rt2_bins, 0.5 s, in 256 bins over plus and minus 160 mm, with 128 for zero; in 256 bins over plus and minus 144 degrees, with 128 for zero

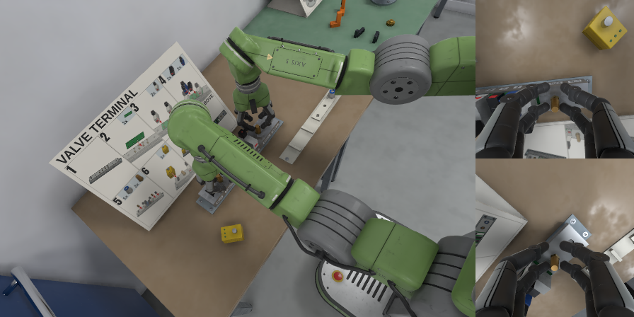R 567 -1 64, 0 0 -100, -69 -72 0, 15, tips 18 -16 147, 18 15 147, -18 16 147, -18 -16 146. L 534 197 64, 0 0 -100, 12 99 0, 15, tips 19 16 147, 18 -16 147, -18 -16 146, -18 16 146. Base. Camera 228 330 699, 42 -28 -86, -77 -61 -18

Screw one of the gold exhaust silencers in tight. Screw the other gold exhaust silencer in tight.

0 128 128 128 128 128 128 244 128 132 128 128 124 128 128 124 128 128 132 128 128 128 128 128 128 128 246 128 124 128 128 132 128 128 132 128 128 125 128 128 128 128
